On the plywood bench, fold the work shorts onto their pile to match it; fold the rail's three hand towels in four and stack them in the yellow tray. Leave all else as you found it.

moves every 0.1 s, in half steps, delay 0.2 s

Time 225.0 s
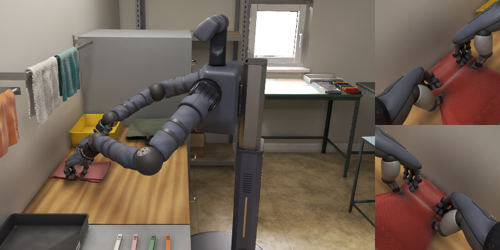C519 R387677629495598482404491474023t516530623i521568625m504568625r487566622l473568610e462615706 L388677598495598517597509477021t516468623i521433625m504432625r488434622l472432610e469627525

Rt499491501m500504500r500506500 Lt499512501i500497500m500496500r499494500
Rt499491501 Lt499512502i500499500r500498500
Rt499491501m500503500r501503500 Lt499512502m500497501r500501500
R500506500t500501500i500498499m500499500r500494500l500495500 Lt499500501i500502500m500500501r500507500l500505500
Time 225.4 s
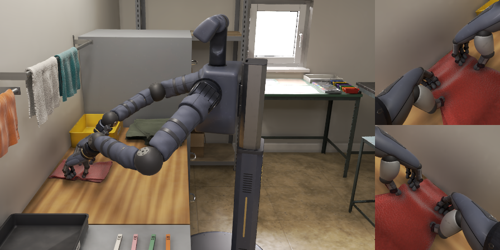C519 R387677629496598482404491474032t516525624i521572625m504572625r487574621l473574610e462615706 L388677598495598518597509477032t516475623i521428625m504428625r487426622l472426609e469627525

Rt500513498i500492499m500496500r500492500 L502510498t500487497i500508498m500504499
R500508500t501524494i499488497m500493499 Lt501476493i500513497m500507498
Rt502525492i499487497m500493498 Lt502475492i500513497m500508498r500503500l500503500
Rt502519493i500490497m500493498r500496500l500497500 Lt502483494i500510498m500507499r500503500l500503500
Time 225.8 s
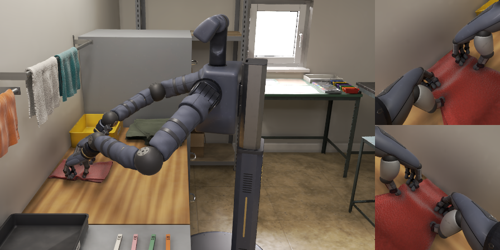C519 R388677629496598482404491474017t516535622i521565624m504569625r487568621l473569610e462615706 L388677598495598517597509477017t516465621i521435624m504431624r487433622l472430609e469627525

Rt501509497i500493498m500494499r500496500l500496500 Lt501489496m500506499r500503500l500504500
R500506502t500506499i500494499m500495500r500496500 L500506500t500492497i499507498r500503500l500504500
R500508500t500502500i500496500m500496500r500496500l500497500 L500508500t500497500i499504499m500504500r500503500l500504500
Rt499499501i500497500r500496500l500497500 Lt499501501i500502500m500503500r500503500
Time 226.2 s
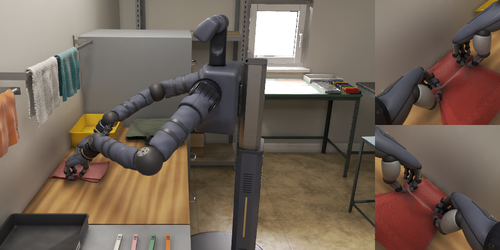C519 R387677629495598482404491474008t517542620i521562624m504567624r487565622l473566610e462615706 L388677598495598517597509477008t517459620i521438624m504433624r488436622l472435610e469627525

Rt499497501i500498500r500495500l500497500 Lt499503501i500501500
Ri500499500r500496500 Lt499500501i500503500m500503500r500502500l500501500
Rt499495501i500501500m500498500r500499499l500501500 L500510500t499500501i500502500
Rt499493502i500502501m500501501r500497499l499500500 Lt500493498i500506498m500504499
Rt499504499i500497499m500498499 Lt501483493i500511496m501508498r500502500l501502500
